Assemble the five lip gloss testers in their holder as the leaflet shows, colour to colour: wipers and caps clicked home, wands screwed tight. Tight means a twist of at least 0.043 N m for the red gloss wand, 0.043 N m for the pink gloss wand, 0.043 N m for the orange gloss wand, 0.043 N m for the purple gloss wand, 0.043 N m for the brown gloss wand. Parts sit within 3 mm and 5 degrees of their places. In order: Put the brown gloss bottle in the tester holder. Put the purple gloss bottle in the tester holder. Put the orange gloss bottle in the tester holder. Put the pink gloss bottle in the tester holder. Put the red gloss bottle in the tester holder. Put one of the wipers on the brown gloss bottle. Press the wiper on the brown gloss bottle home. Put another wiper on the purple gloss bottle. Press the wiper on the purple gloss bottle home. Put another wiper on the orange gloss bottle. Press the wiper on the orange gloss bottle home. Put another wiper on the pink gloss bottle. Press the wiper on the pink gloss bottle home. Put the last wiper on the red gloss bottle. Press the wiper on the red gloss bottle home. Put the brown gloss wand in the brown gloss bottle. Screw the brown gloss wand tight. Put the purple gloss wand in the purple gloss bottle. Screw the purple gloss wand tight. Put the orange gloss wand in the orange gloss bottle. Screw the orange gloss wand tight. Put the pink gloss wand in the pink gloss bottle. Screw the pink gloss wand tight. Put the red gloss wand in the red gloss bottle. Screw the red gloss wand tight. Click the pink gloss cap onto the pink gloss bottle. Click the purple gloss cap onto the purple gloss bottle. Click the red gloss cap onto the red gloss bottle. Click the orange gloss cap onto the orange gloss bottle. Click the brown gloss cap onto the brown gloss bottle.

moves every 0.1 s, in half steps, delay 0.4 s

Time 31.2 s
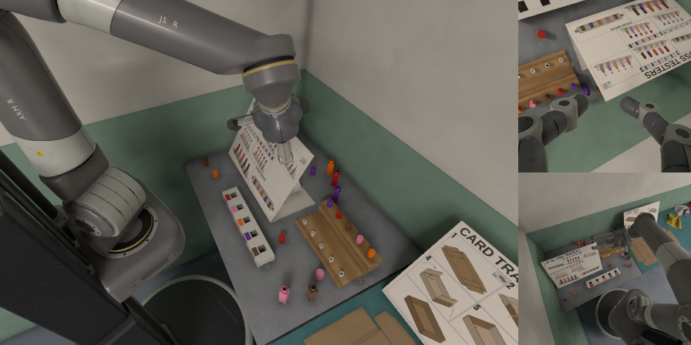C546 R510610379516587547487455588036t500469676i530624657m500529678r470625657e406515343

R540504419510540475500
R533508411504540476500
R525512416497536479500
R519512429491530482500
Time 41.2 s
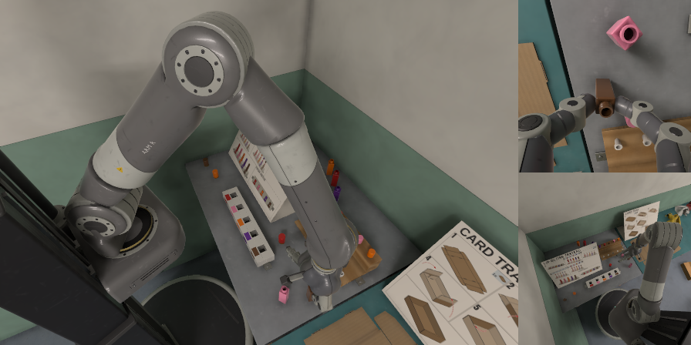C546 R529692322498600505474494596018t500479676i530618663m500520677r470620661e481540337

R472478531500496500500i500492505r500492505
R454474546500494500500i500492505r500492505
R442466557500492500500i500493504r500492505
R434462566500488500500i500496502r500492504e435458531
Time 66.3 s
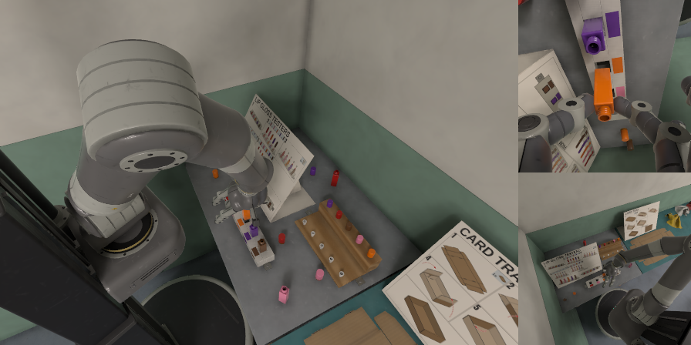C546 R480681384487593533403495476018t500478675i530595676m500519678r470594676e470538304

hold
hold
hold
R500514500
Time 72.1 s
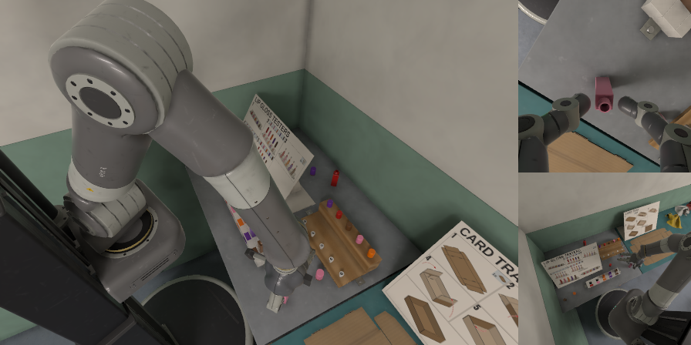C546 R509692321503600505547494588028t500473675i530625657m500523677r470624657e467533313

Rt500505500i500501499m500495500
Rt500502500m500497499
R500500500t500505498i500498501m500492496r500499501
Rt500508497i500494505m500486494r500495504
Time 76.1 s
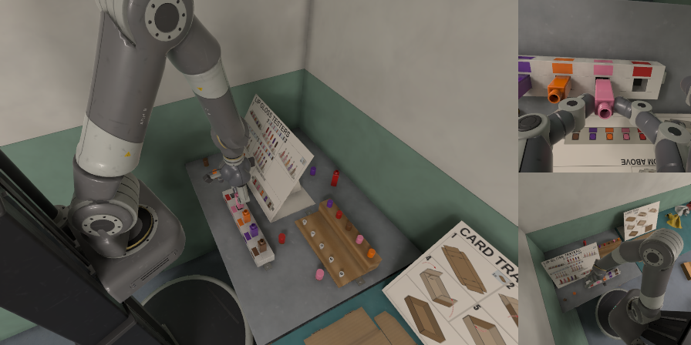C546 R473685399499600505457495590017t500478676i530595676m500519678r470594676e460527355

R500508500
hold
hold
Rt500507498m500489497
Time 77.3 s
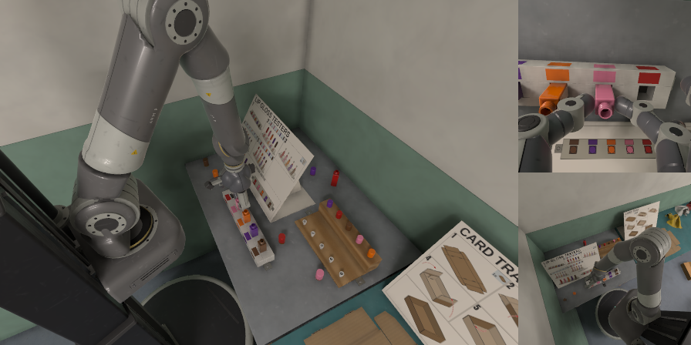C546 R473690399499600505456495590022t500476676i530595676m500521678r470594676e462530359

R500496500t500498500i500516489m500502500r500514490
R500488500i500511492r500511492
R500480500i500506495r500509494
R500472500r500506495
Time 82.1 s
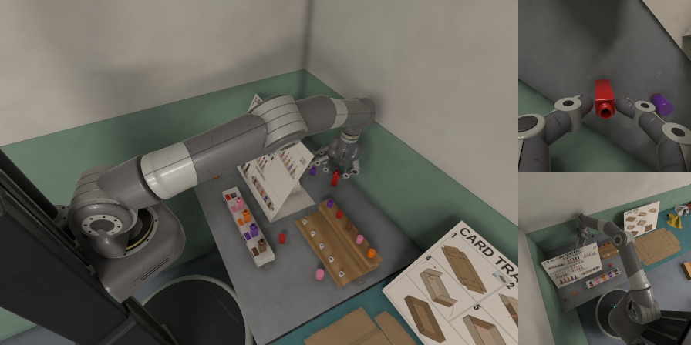C546 R565692432494600503409494540023t500475676i530621661m500522678r470624658e504587365

Rt500506497i500499501m500488495r500497503
Rt500509497i500495504m500485494r500493506
R500498500t500509497i500493506r500492506
R500490500t500509497i500492506m500486495r500491506
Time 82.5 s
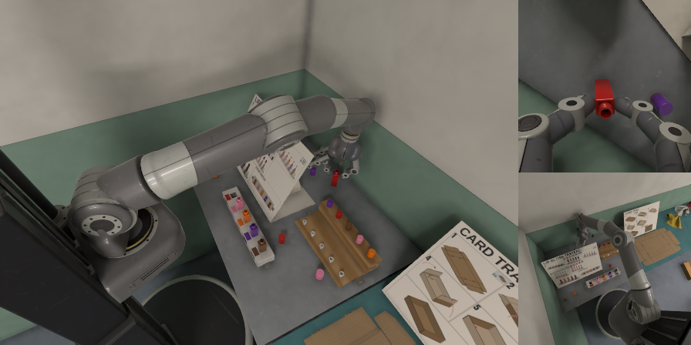C546 R565692432494600503409494541020t500477676i530621661m500520679r470623659e504587365

R500478500i500493505r500493505
R497460501500504500500r500492505
R496442499500508500500i500499501r500492505
R489420498500512500500
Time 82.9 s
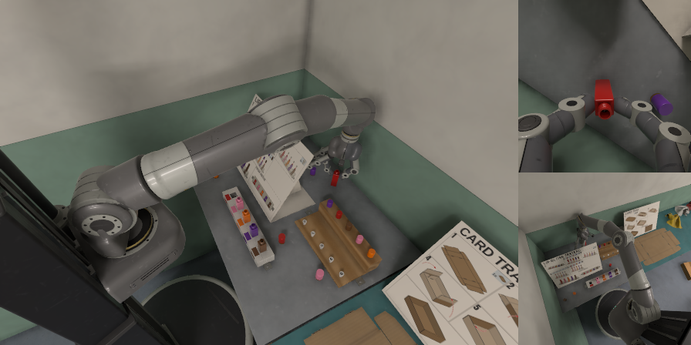C546 R566692432494600503409494541017t500478676i530613667m500519678r470613667e504586365

R481402497500516500500r500494503
R472392495500520500500
R466388494499522502500r500496502e470426477
R461390493499524502500r500496502e465428474
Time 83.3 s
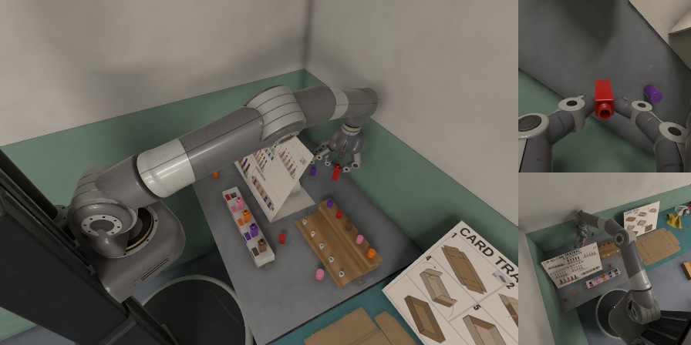C546 R564679431495600503412494546017t500478676i530607671m500519678r470604672e502577364

R455392491499526502500
R449394490501528503500
R442398490501530503500r500497501
R437404486499532502500
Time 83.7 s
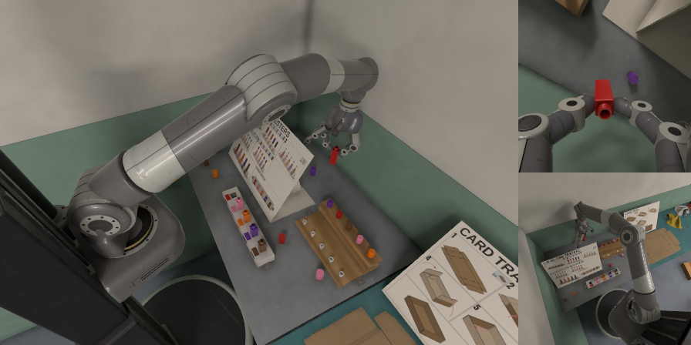C546 R557655430496600504420494560017t500478676i530608670m500519678r470599675e495560358

R428410485499534502500
R419424481499538502500
R411440478501538503500
R406468478501534503500
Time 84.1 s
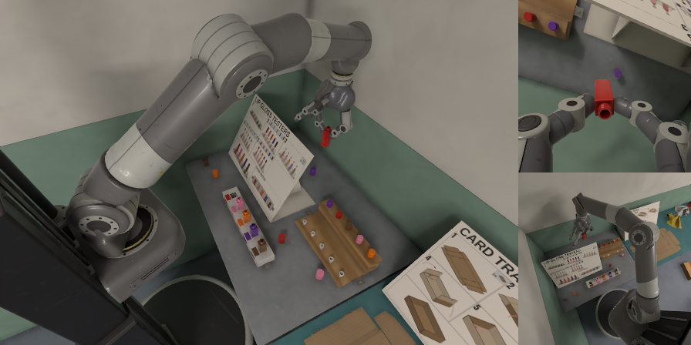C546 R545633427497600505436494577017t500478676i530608670m500519678r470595676e482543352

R405498477499528502500
R405532477498518503500
R406558478
R414574481501502503500
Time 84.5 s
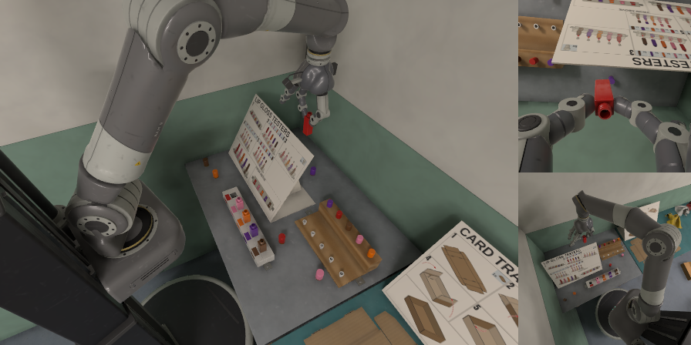C546 R526620423499600507460493591017t500478676i530608670m500519678r470595676e463528346

R421582485e476490493
R424586487e489496498
R427590487e498500503
R427590490e506502509
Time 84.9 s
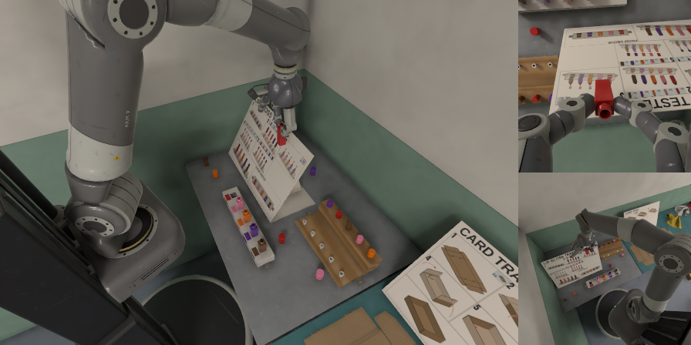C546 R506631418498600506468494595017t500478676i530608670m500519678r470595676e450521344

R429590491e514506515
R429592491e521510522
R428590492e526514530
R434582494e524516536
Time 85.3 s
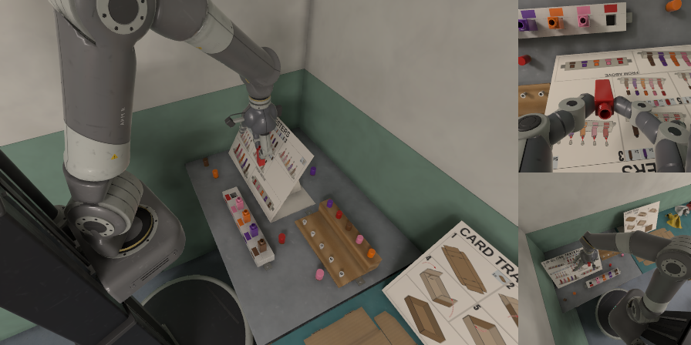C546 R489651415498600506468494595017t500478676i530608670m500519678r470595676e450521345

R440572496e521518541
R453556497
R468538498
R483520496
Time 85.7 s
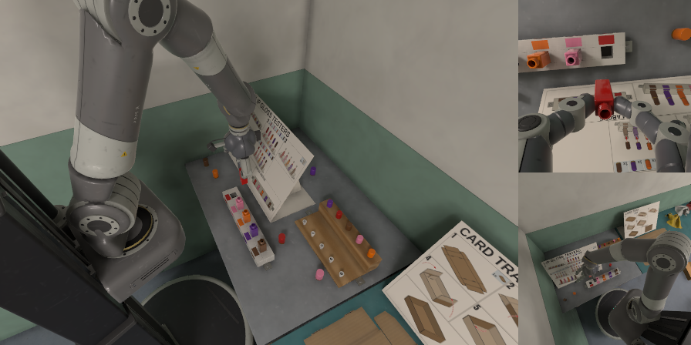C546 R474671413498600506468494595017t500478676i530608670m500519678r470595676e455524352

hold
R500498500
hold
hold
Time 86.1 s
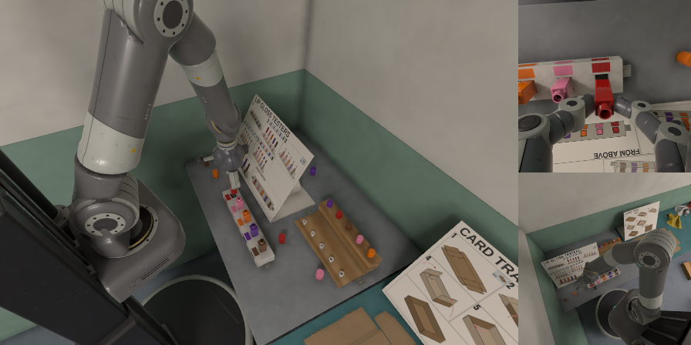C546 R466681412498600506468494594017t500478676i530608670m500519678r470595676e458527358

hold
R502508501498494499500
R501518503498490499500
R499526502498492499500
R500528500
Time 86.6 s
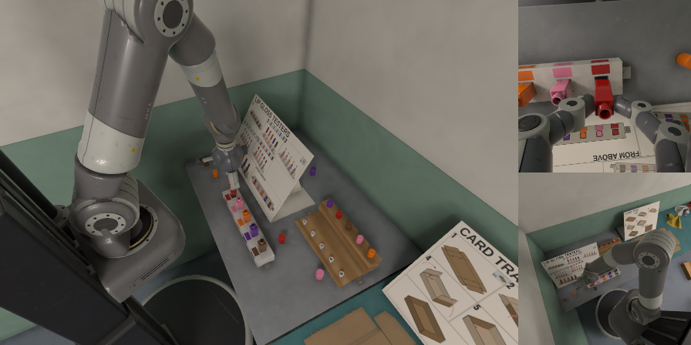C546 R466680412498600506468493594017t500478676i530608670m500519678r470595676e457527358

R500526500
R500524500
R500520500
R500514500
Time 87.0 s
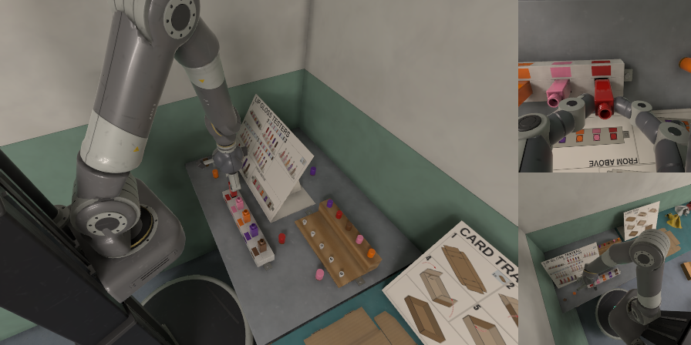C546 R466685413498600505463495593017t500478676i530608670m500519678r470595676e460530363

R501508498
R500502500
hold
hold
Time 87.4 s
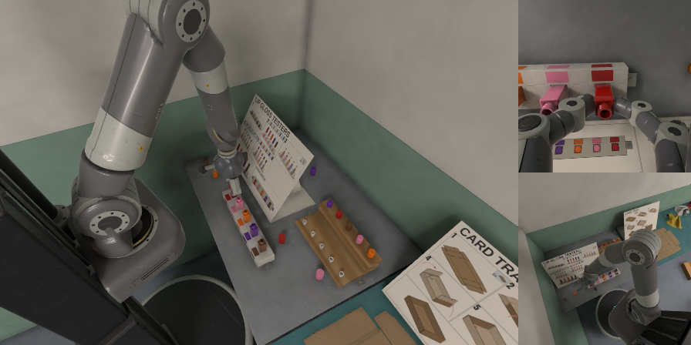C546 R466690413498600505463495593017t500478676i530608670m500519678r470595676e462532367

Rt500507498m500490497
R500498500t500502499m500497499
Rt500499500m500501500
Rt500498500m500502500
Rt500497500m500503500
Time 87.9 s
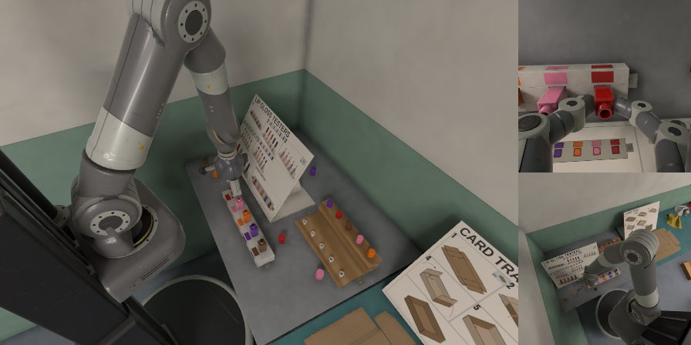C546 R466690413498600505463495593018t500478676i530608670m500519678r470595676e462532367

Rt500496500m500504500
Ri500501499r500502499
Rt500497500i500508494r500515492
R500498500i500512491m500502500r500517491
R500492500i500511491r500516490
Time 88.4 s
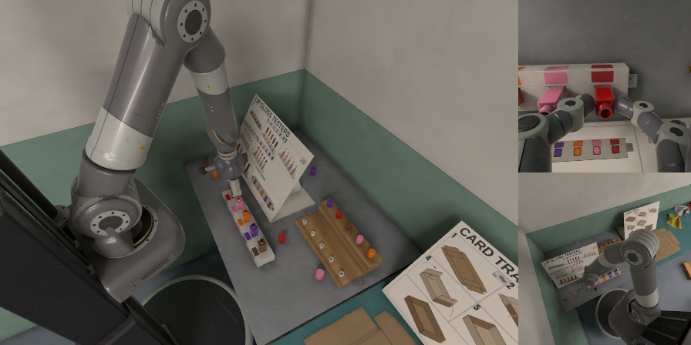C546 R466690413498600505463495593023t500476676i530608670m500522678r470595676e462532367

R500484500i500509493r500516489
R500474500i500506495r500513490
R502466497500504500500t500503500i500504496m500497500r500509492
R505458486500520500500t500503499i500500499m500495498r500502498
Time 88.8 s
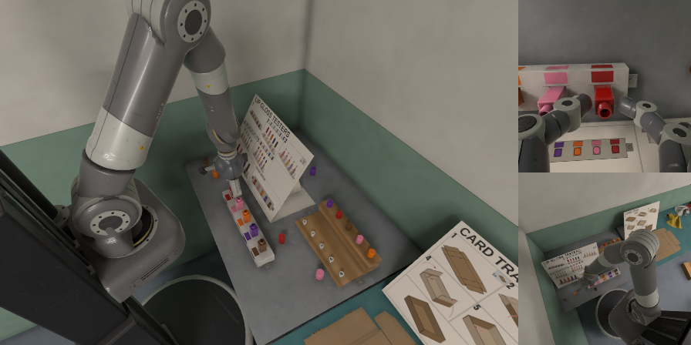C546 R466690413498600505463495593030t500472676i530617664m500525678r470609669e462532366

R507452471500536500500t500502500i500500499m500498500r500503497
R517448446500552500500t500503499i500503497m500496499r500503497
R529448425500562500500t500499501m500501501r500504496
R538456412501566503500t500503500i500504496m500495499r500503497
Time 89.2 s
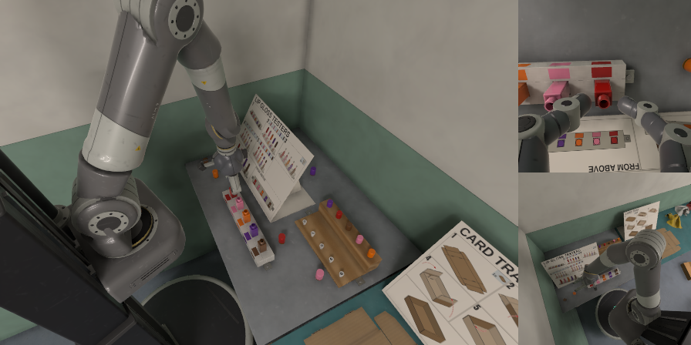C546 R467684412499600505466495594028t500473676i530623659m500525678r470621660e457527360

R543466408501568503500t500500501i500505496m500501501r500505496
R552474409499568502500
R557478413497568501500t500499500
R563486414497568501500i500504496r500504496
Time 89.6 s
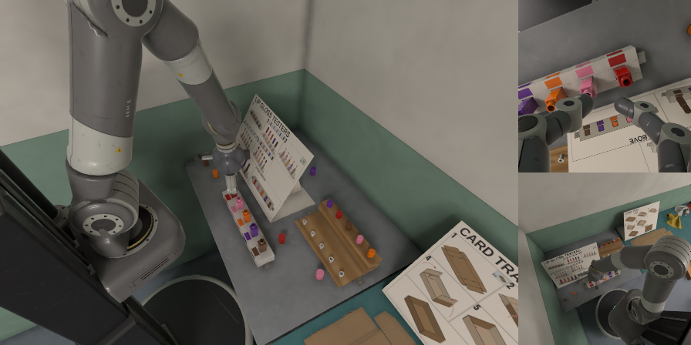C546 R472672399501600506507494600024t500475676i530620662m500522678r470620661e444519347

R569492419498568499500m500501500
R574502422498570499500
R578508427498570499500i500504496r500504496
R584516433498568499500i500503497
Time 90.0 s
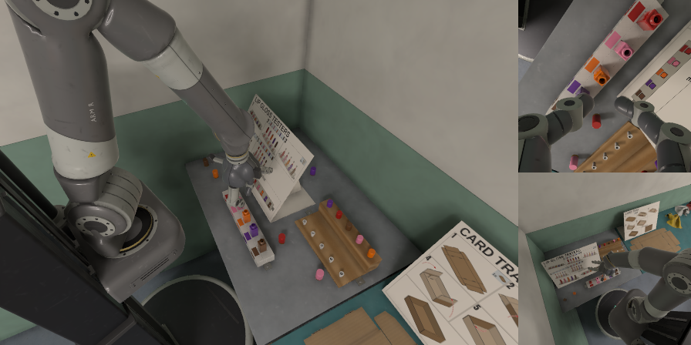C546 R484667380503600505556494583024t500475676i530623659m500522678r470623659e437517341

R587522438498566499500
R591530443498564499500e576530491
R595534448498560499500
R596542454498558499500i500503497
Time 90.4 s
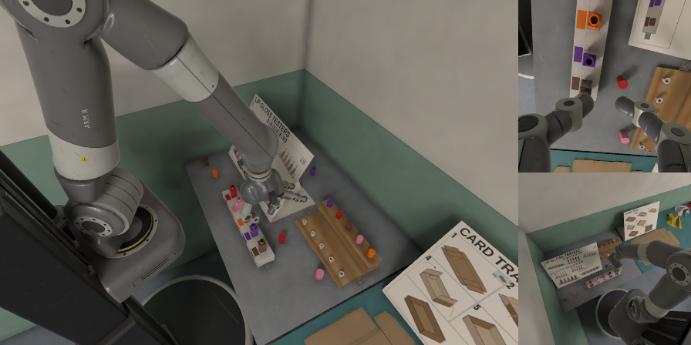C546 R500667363505600503591494542025t500475676i530621660m500523678r470622660e445519338

R596548458497556498500
R596554461498552496500
R596556461499546497500i500503497
R588556463499538497500
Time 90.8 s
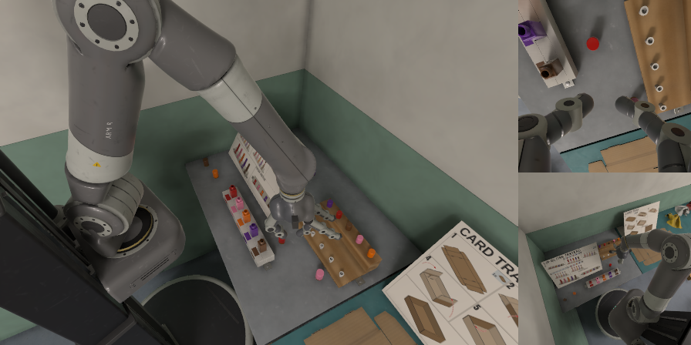C546 R521674351505600500600495494025t500475676i530620661m500523678r470622659e463527337

R578554466498532496500i500503497
R558544474498522496500i500503497r500504496
R538530482499512497500i500503497
R520516492499506497500
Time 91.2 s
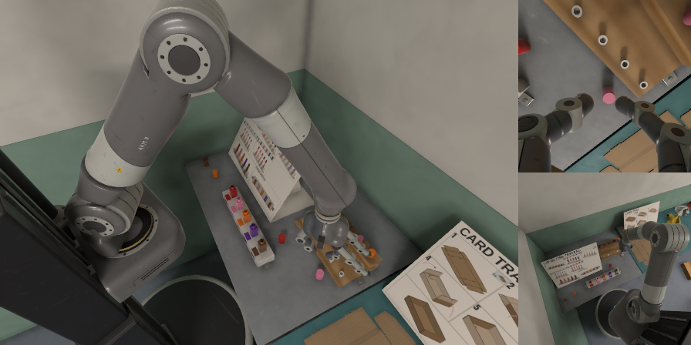C546 R541685342504600498590495457025t500475676i530619662m500523678r470622659e480539338

hold
hold
Ri500506495
R500502500
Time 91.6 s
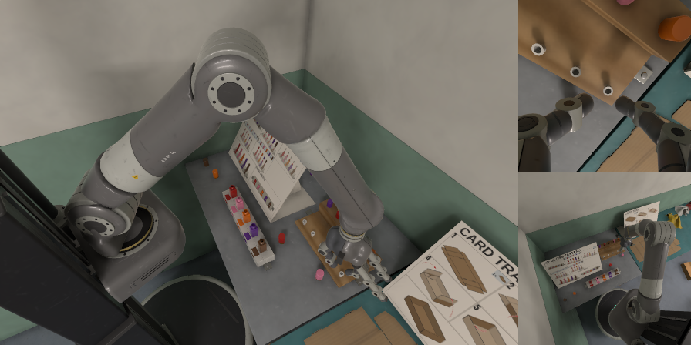C546 R553694337504600497582495444025t500475676i530616664m500523678r470622659e488547338

R500514500
R502526501i500507494m500499500r500503497
R503532499t500503499i500505495m500494498r500502498
R501532498t500502500i500505495m500498500r500503497
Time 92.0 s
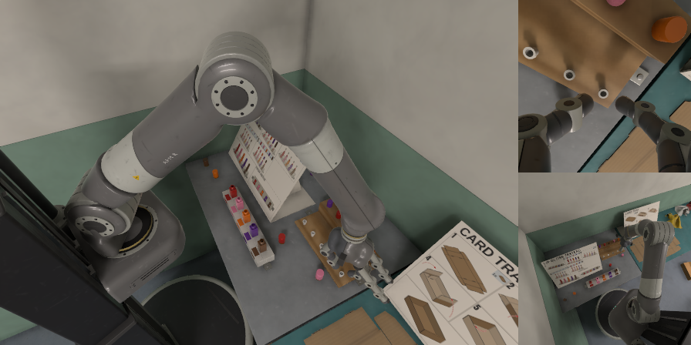C546 R553694337505600497582494444025t500475676i530617664m500523678r470622659e488547338

R500518500t500503499i500502498m500495498r500502498
Rt500501501i500502498m500501501r500504497
Rr500505496
Rr500504496
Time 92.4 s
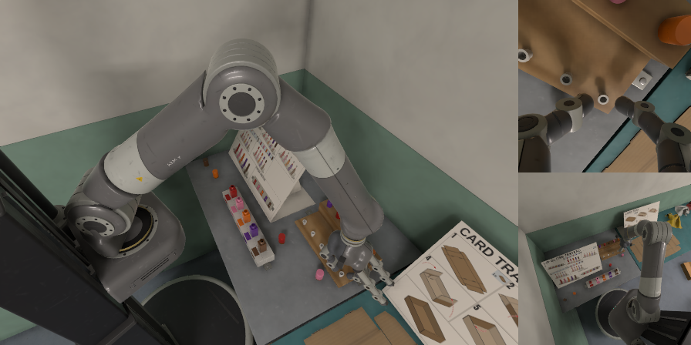C546 R553700337505600497582494444020t500476675i530622659m500520677r470621660e491551339

Rt500504500m500496500r500501499
R500500500500496500500t500506500m500495500
Rt500506500m500495500r500502498
Rt500506500m500495500
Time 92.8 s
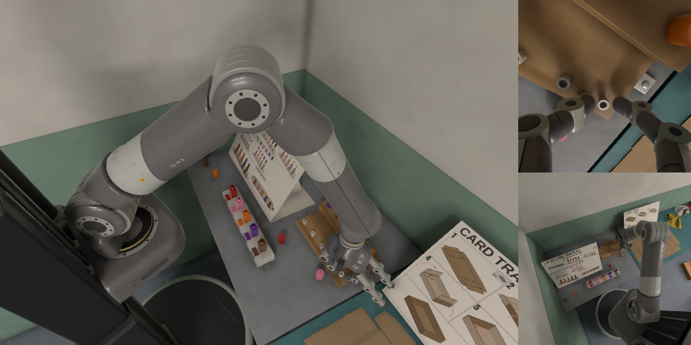C546 R553701337505600497582494444020t500477676i530624657m500520678r470624657e492552339

R500500500500502500500t500502499m500497499
Rt500505498i500497503m500492497r500501499
R500500500500502500500t500508496i500494505m500487494r500497503
Rt500510496i500493506m500485494r500493506
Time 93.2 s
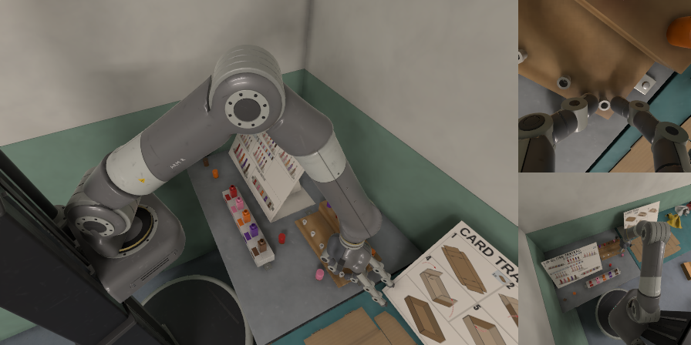C546 R553701337505600497583494445012t500482676i530624657m500516679r470622659e492552338

Rt500510496i500492506m500485494r500491507
R500498500t500507497i500492506m500490496r500491506
R500484500t500504499i500492506m500494498
R497472501i500492505r500496502
